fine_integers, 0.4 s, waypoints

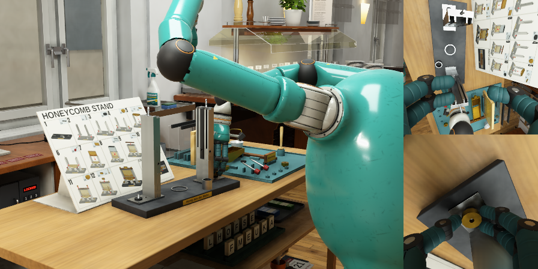R 460 148 51, -3 21 -98, -92 38 11, 23, tips 0 -21 144, 12 20 146, -12 18 145. L 428 321 364, 31 -1 -95, 94 12 31, 38, tips 0 28 129, 12 -27 131, -12 -27 131. Base. Camera -744 1210 480, 75 -63 -19, -64 -77 0
45976,14825,5087,-16732,25296,2918,2283,0,-2067,14411,1151,2017,14589,-1152,1834,14524,42780,32126,36420,19184,21500,2915,3827,0,2846,12937,1152,-2699,13060,-1151,-2683,13072,0,0,0

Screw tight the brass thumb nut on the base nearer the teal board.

45936,15046,5036,-25104,15896,2050,2233,0,-2047,14383,1152,2039,14598,-1152,1763,14507,42770,32134,36438,19179,21499,2919,3819,0,2838,12940,1151,-2709,13051,-1151,-2693,13063,2,-7,0
